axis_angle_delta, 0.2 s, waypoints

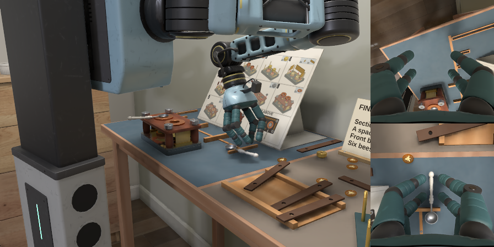R 309 -188 876, -10 -39 -91, -97 24 0, 18, tips 18 -17 132, 19 17 131, -19 18 131, -19 -18 131. L 404 317 951, 0 0 -100, 84 -54 0, 59, tips 18 38 131, 19 -38 131, -19 -38 131, -19 38 131. Base. Camera -441 -746 1179, 66 70 -27, 72 -70 -3

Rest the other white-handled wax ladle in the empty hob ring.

right position: 0.2 0.1 -2.9; rotation: 0.05 -0.08 1.00 0.4; gripper: 1.8; thumb: 0.0 0.1 0.0; index: 0.0 0.0 0.0; middle: 0.0 0.0 0.0; ring: 0.0 0.0 0.0
left position: 0.0 0.0 0.0; rotation: -0.55 0.78 0.28 0.2; thumb: 0.0 0.0 0.1; index: 0.0 0.0 0.0; middle: 0.0 0.0 0.0; ring: 0.0 0.1 0.0
base: 0.0 -0.1 0.0
